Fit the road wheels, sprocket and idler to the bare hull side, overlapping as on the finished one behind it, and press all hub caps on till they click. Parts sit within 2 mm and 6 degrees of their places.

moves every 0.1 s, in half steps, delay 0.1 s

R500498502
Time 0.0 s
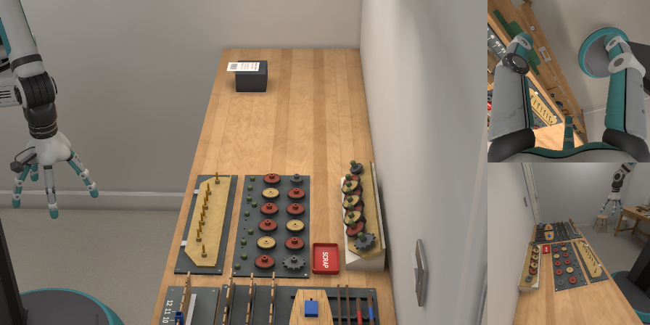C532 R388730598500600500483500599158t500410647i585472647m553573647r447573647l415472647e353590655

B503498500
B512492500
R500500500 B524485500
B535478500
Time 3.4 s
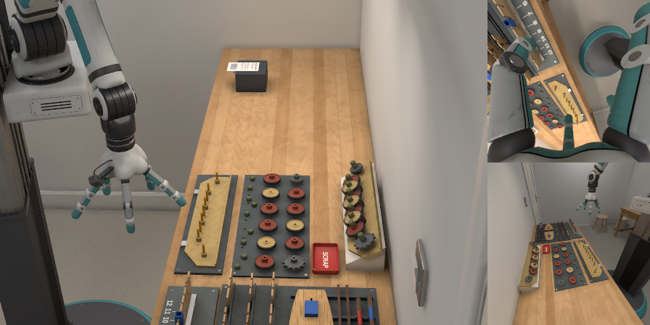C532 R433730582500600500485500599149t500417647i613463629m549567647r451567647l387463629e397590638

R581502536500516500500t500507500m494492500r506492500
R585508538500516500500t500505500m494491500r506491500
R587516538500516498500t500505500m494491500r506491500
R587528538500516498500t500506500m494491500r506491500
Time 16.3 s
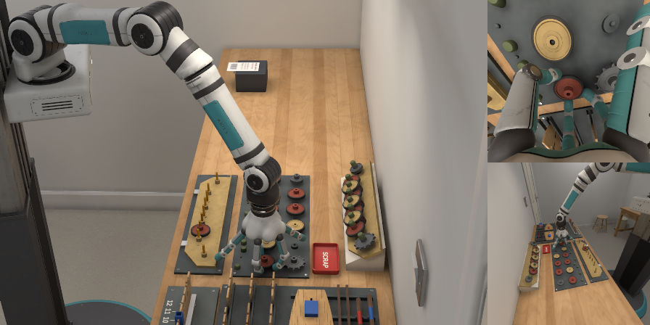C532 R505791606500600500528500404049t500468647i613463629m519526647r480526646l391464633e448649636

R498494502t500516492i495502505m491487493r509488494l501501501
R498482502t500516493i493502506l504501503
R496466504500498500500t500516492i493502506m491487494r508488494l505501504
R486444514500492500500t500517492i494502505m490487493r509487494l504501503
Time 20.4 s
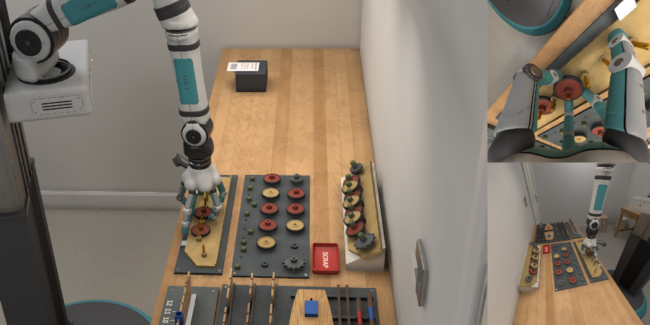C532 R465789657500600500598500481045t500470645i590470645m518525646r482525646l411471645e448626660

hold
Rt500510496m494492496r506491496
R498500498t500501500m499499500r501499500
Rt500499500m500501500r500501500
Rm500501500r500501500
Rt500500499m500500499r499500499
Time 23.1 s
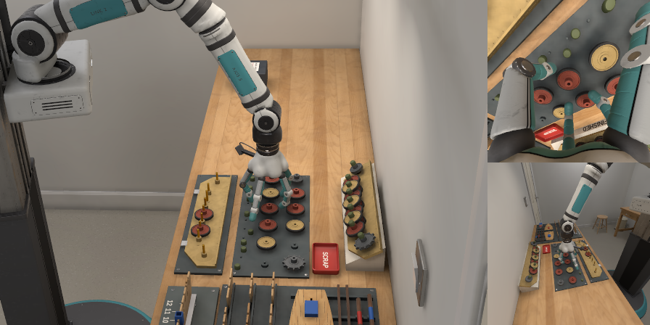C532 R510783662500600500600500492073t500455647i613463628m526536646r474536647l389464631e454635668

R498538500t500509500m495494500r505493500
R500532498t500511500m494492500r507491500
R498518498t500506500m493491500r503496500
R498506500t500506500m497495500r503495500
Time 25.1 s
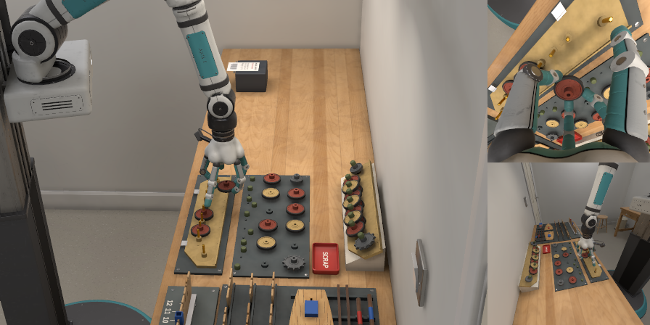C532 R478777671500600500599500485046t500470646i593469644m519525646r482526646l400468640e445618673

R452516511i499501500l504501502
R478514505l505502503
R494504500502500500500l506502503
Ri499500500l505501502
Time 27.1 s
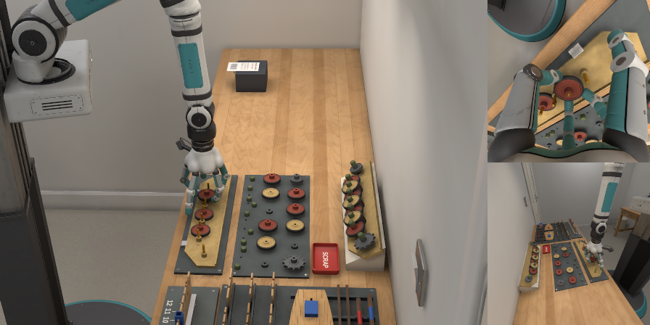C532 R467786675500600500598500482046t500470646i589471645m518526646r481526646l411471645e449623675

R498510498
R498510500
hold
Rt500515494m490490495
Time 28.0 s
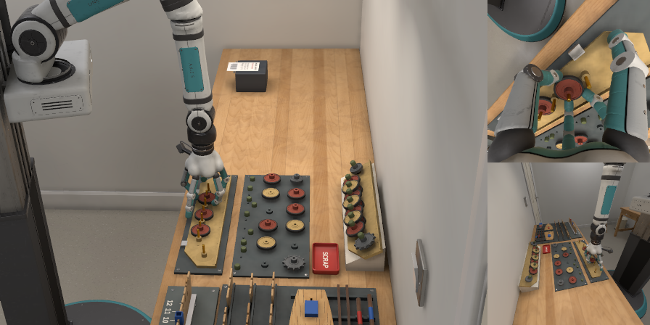C532 R467789675500600500598500482046t500470646i589471645m518526646r481526647l411471645e450626675

hold
Rt500499500m500501500r500501500
R498496500m500501500r499500500
R498484500t500497499m502502499r498502499
R500468500t500492499i509497495m504506499r496506499l491497495
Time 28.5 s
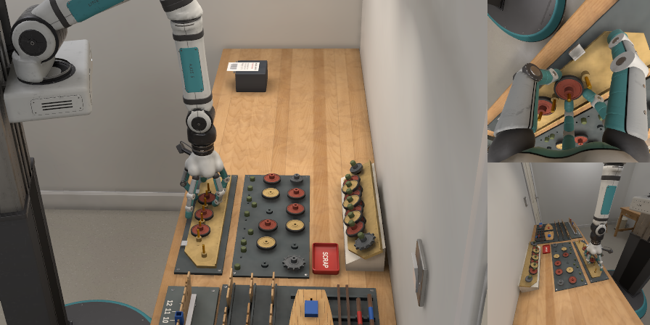C532 R467789675500600500598500482050t500468647i589471645m519527647r480528647l411471645e450626675

R512448506500498500500t500489500i513496492m506508500r494508499l487496492
R528440515500496500500t500490500i513496492r495507500l484495490
R553456529500492500500t500494501i512496492m504504501l487496491
R575478540500488500500i509497494l490497493
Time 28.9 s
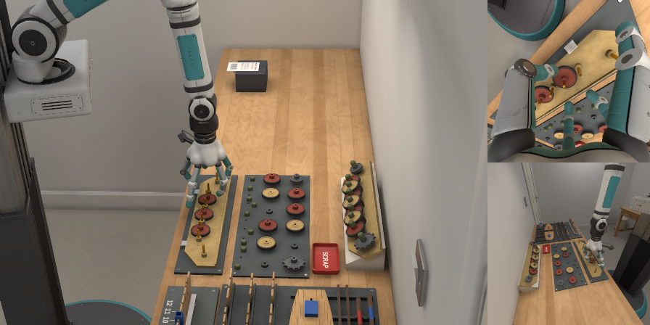C532 R470779676500600500599500483069t500458646i600467639m524534646r475535646l400467639e445618676

R589492548500486500500i508498494m501501500l492498494
R591498552500484500500i506498495l494498495
R591500552500484500500
R591500550500484498500
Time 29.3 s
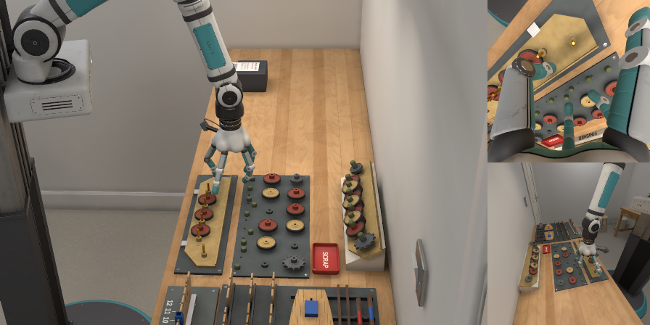C532 R488776686499600500600501494073t500455647i610464632m526536647r474536646l389464631e447621683

R589510548502486498500
R583522546502486500500i501500499
R563530535500490500500
R538530521500494498500
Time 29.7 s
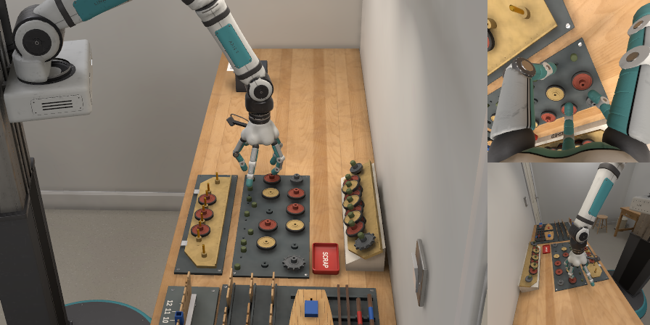C532 R507779697499600500600501505073t500455647i612463630m526536647r474536646l387463629e452632689

R514518508
R502504500
hold
hold
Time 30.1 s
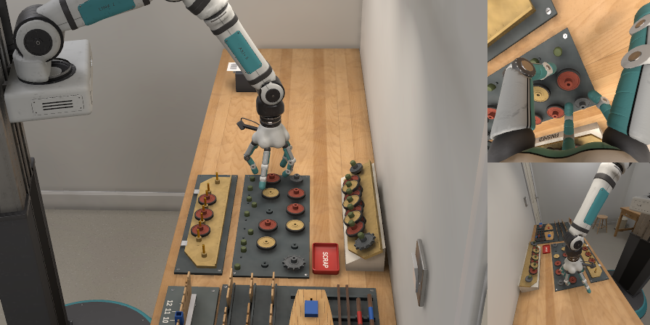C532 R513783701500600500600500507073t500455647i613464629m526536647r474536646l387463629e454638691

hold
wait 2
R500500496
hold
R498498498
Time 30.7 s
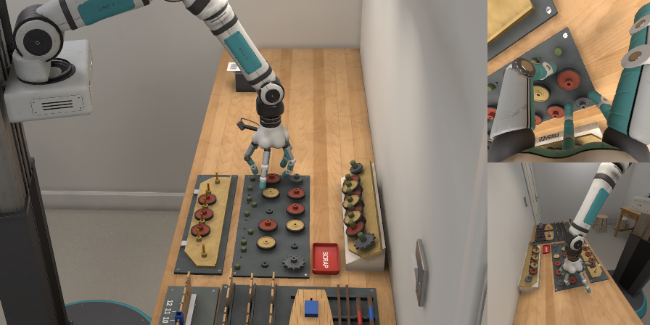C532 R513784700500600500600500507073t500455647i613464629m526536647r474536646l387463629e454638690

hold
hold
R498520498t500504500m498497500r501498500
R500538498t500507500m496494500r504495500
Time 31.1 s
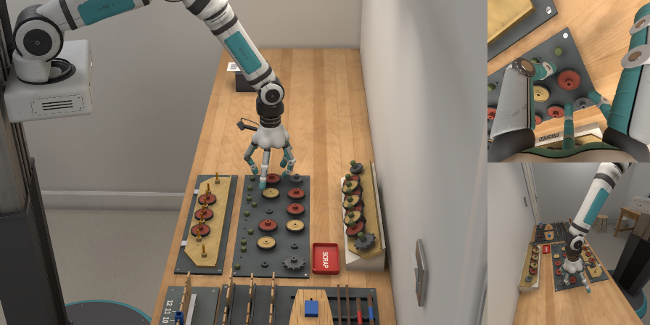C532 R513784700500600500600500507073t500455647i613464629m526536647r474536646l387463629e454638690

R500536498t500510500m494492500r506492500
R500518498t500511500m493491500r507491500
R498506498t500506500m497496500r506492500
Rt500505500m497496500r502496500
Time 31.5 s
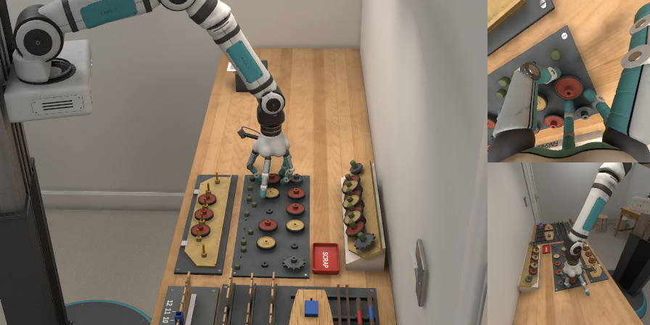C532 R513791700500600500600500507052t500467647i613464629m520528647r480528646l387463629e456644691

Rt500501500m499499500r499500500
Rt500510496i497501503m495493497r504494497l503501502
Rt500518492i494502505m491487494r509488494l506502505
R498496498t500519491m491486493r510487493l506502505
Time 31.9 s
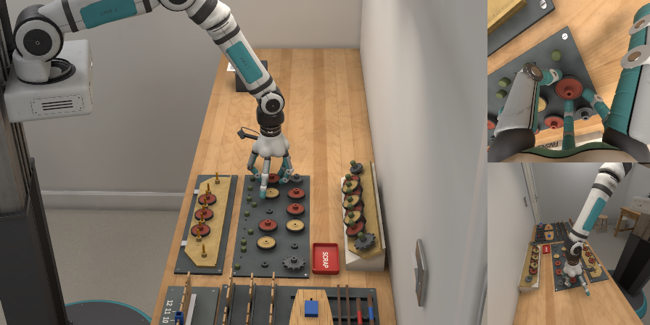C532 R513791700500600500600500507047t500470646i612464630m518526646r481526646l389464631e456644691

R500482498t500517492i494502505r509487494l506502505
R498464498t500516493i494502505m491487494l506502505
R484444494t500515493i494502505m492488494r508488495l506502505
R468434487500502500500i494502504l506502504
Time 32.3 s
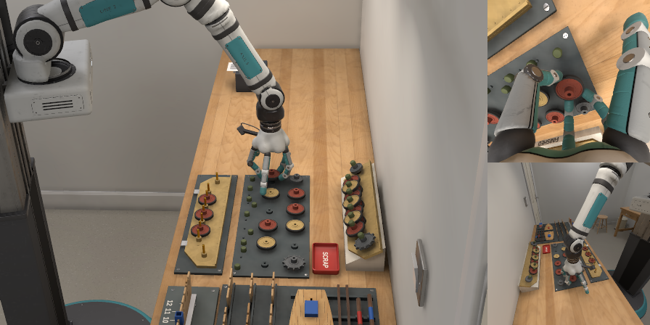C532 R512786700500600500600500507045t500471646i604466636m518526646r482526646l396466636e455641690

R443448477500506500500i494502504r508489495l506502504
R423472470500508500500t500514494i493502504m492489495l506502504
R413490466500508500500i493502504l507502504
R409496464500510502500i494502504r507489495
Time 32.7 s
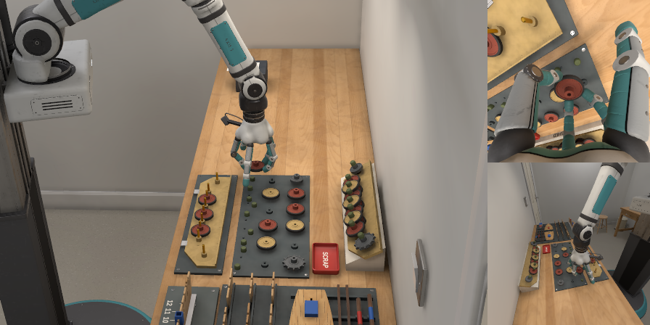C532 R499777695501600500600499503046t500471646i597469641m518526646r482526646l403468641e450627688

R407498464500510502500i494502503m493489495
R407498466500508500500i496501502r507490495l503501502
R409498466500508500500i498500501l503501502
R417500468500508502500t500513494i498500500l503501501
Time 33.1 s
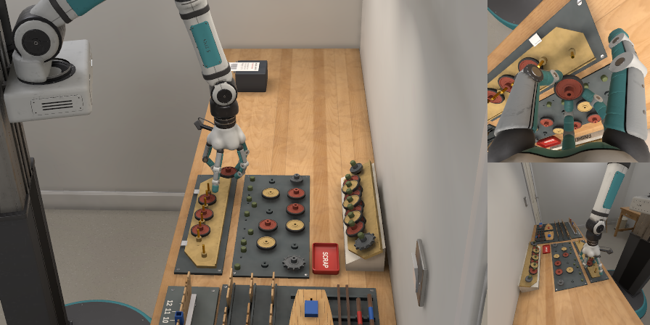C532 R480777688500600500600500496046t500471646i590471645m518526646r481526646l408470644e446619685

R437510475500506502500l501500500
R462516485500504500500
R480512492t500514494r508490495l501500500
hold
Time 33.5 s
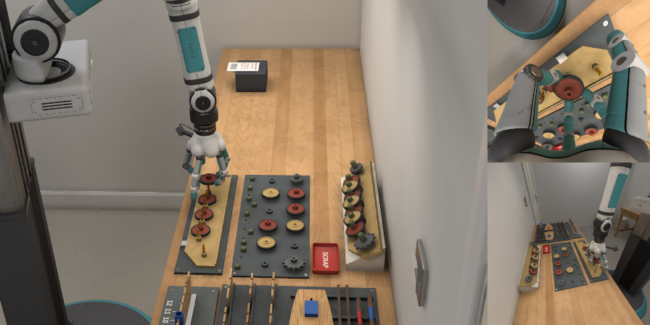C532 R468779683500600500600500492046t500470646i588471645m518526646r482526646l410470645e445617682

hold
hold
R498500498
R498502498
R498504498
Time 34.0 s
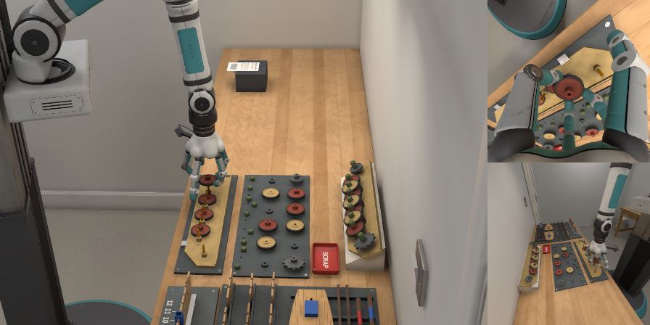C532 R468780683500600500600500492046t500470646i589471645m518525646r482526646l411471645e445617682

R498508498
R498510498
R498510498
R498510498
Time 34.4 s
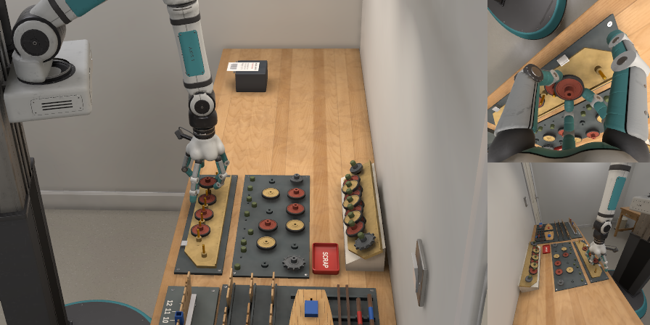C532 R468782683500600500600500492046t500470646i589471645m518525646r482526646l411471645e446619682

R498510498
R498510498
R498510498
R498510498
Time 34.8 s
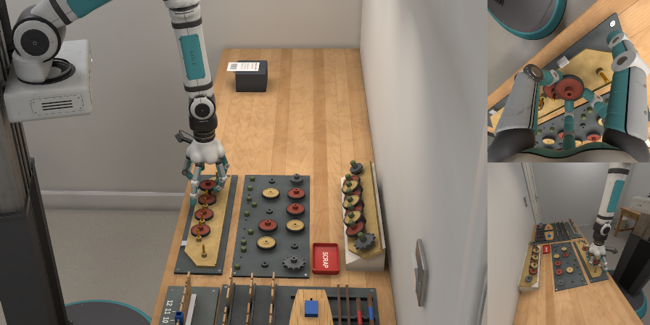C532 R468784683500600500600500492046t500470646i589471645m518525646r482526646l411471645e447621682

R498510498
R498510500
hold
R498500498
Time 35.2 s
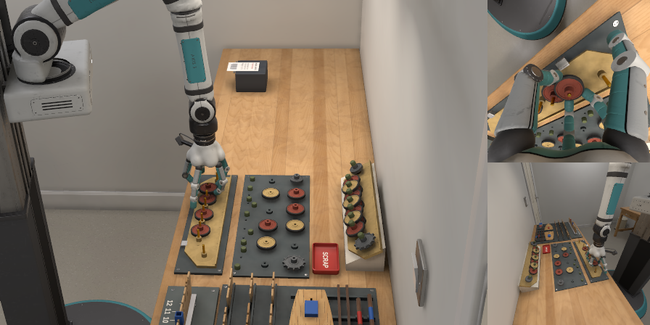C532 R467786683500600500600500492046t500470646i589471645m518525646r482526646l411471645e449624682

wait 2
R498500498t500511495m493491496r505491496
Rt500504499m497497499r502497499
R498500498t500499500m501500500r500501500
Rm501500500
Rt500499500m501500500r500501500
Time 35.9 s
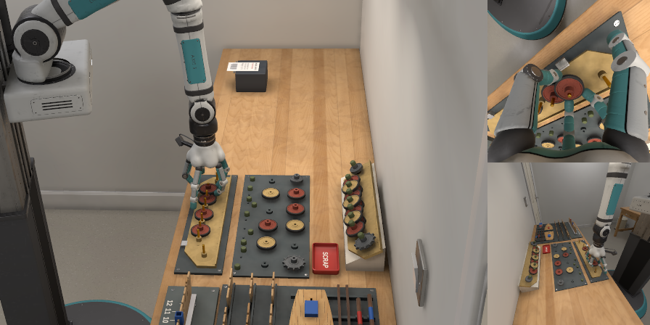C532 R467787683500600500600500492048t500469647i589471645m519527647r481527646l411471645e449624682

R498496498m500501500r499500500
R498484500t500497500i503499499m501502500r498502500l497499499
R502468500t500493500i509497496m503506500r495505500l491497495
R512454498500498500500t500489500i516495491m506508499r494508500l485495491
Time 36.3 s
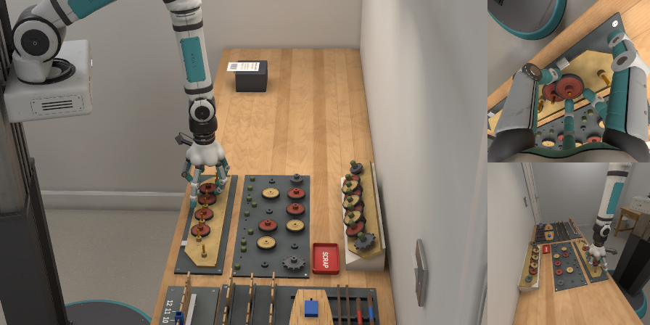C532 R467785683500600500600500492052t500467647i590470644m520528647r480529646l410470645e448623682

R528450495500492500500t500490500i516495490m506508500r494508500l485495490
R556466495500484500500t500493500i513496491m504505500r496504500l485496490
R582486494500478500500i509497492l490497492
R596496494500474500500i506498495l493498495
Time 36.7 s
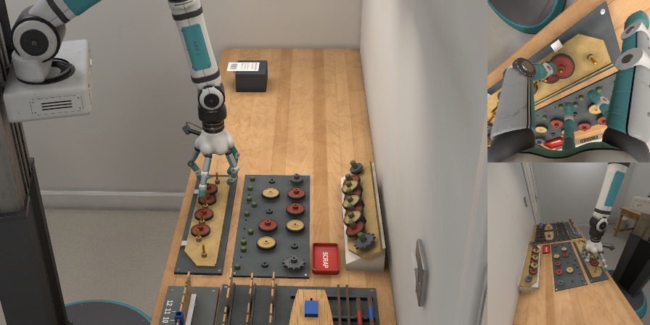C532 R477777683500600500600500501073t500456647i608465634m526536647r474536646l392465633e445617681

R602498492500472500500
R602498492500472500500i504499496l497499497
R602498492500474500500i502500498
R602498494500474498500i502500498l499500499
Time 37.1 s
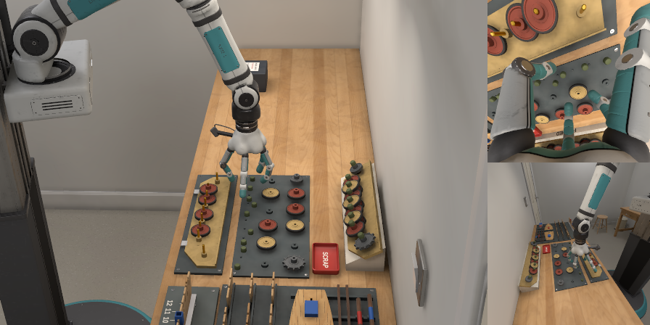C532 R499776681499600500598501521073t500455647i611464631m526536647r474536646l388464630e449624680

R600502494500472498500i503499497
R598512494500472498500
R590522494500476500500
R568530494500482498500
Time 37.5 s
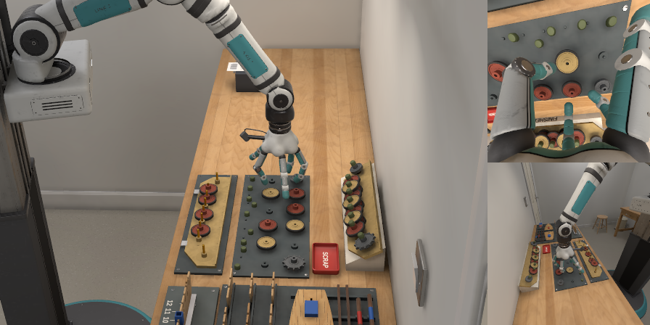C532 R521778680499600500591501541073t500455647i611464631m526536647r474536646l387464629e454636679

R542530495502488498500
R518518498
R504504498500498498500
hold
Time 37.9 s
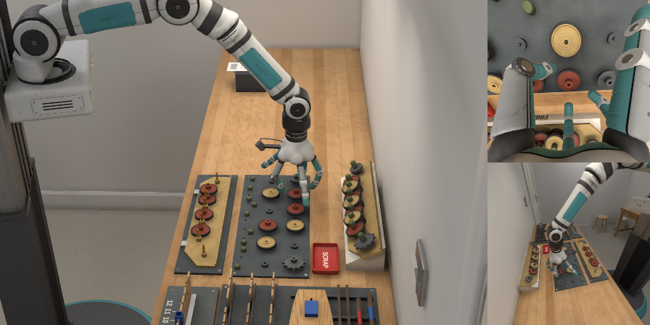C532 R529784680499600500588500548073t500455647i612464630m526536647r474536646l387464629e458648678

R498498500
R500502500t500502500i501500499m499499500r501499500
R500520500t500505500m497496500r503496500
R500536500t500509500m495493500r505494500
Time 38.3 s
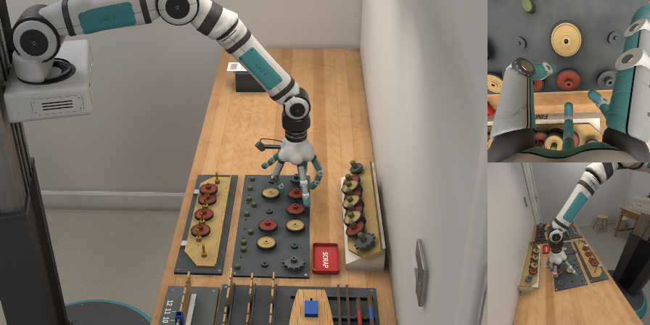C532 R529784680500600500588500548072t500456647i611464631m526536647r474536646l387464629e458648678

R498534498t500510500m494491500r506492500
R498518498t500508500
R498506498t500509497i501500499m495493498r505494498l502500502
Rt500501500i502499498m499499500r500500501l500499500
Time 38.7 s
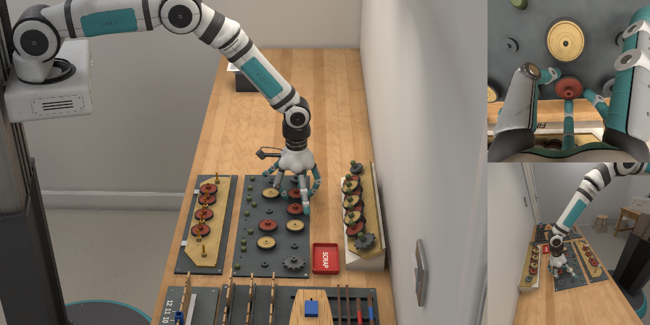C532 R529791680500600500588500548052t500467647i610464631m520527647r480528646l387464629e459654678

Rr499501500
Rt500510497i501499499m494492497r505492497l501501501
Rt500523489i498501502m488483491r512483491l504502504
R498496500t500529483i495502505m484478486r516478487l507503506
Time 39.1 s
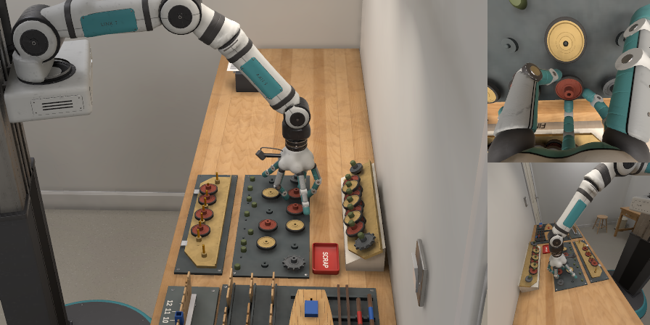C532 R529791680500600500588500548047t500469646i611464631m519526646r481526646l388464630e459654678

R498482500t500525486i493503506m486480488r514481489
R496464498500502500500t500524487i493502506m486481489r514482490l506502505
R482444494500504500500t500522489i494502505r514483491l506502505
R460434491500508500500m487481490l506502504
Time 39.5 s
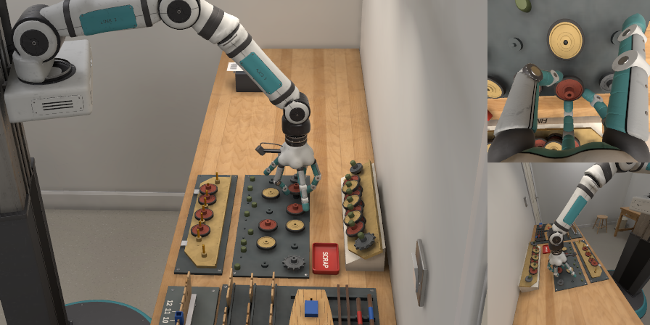C532 R529786680500600500588500547045t500471645i604466637m518525646r481525645l395466636e458651678

R434448484500516500500r514484491l505502504
R411472478500522500500
R399490476500524500500t500521489i499500501m487483490r513484491l504501502
R395494476500524502500t500520490r512485492l501500500
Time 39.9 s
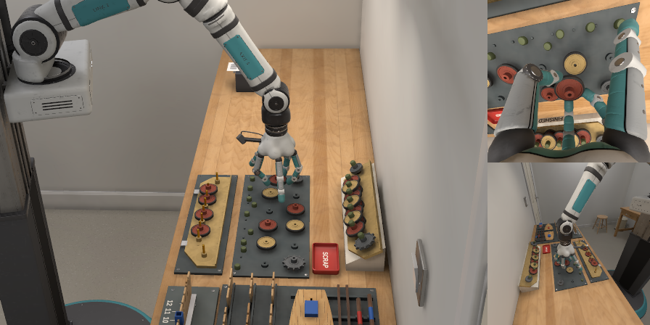C532 R514777676501600500594499535045t500471645i601467639m519525646r482526646l400468640e454634676

R393498476500524502500m487483491
R395498476500524500500l503501502
R395498476500524500500
R395498474500524502500
